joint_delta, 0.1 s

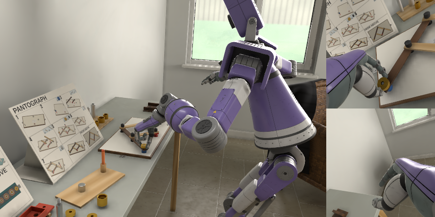R joints -41 56 48 131 11 -45 135, 395 -483 1001, 79 21 -58, 25 -97 0, 19, tips 15 23 124, 15 71 126, 7 44 74, -10 40 66. L joints 32 54 -29 127 18 -84 68, 429 272 869, 0 0 -100, -92 -38 0, 6, tips 2 -32 124, 29 -61 126, 7 -44 70, -10 -41 62. Torso joints 459. Base. Camera -103 1367 1422, 36 -88 -30, -92 -39 4

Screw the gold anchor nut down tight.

R500500500500500500500499t500500500i500501499m500500499r500500500 L499501500501501502499500t495501500i504501500m500500500r500500499 B500500500
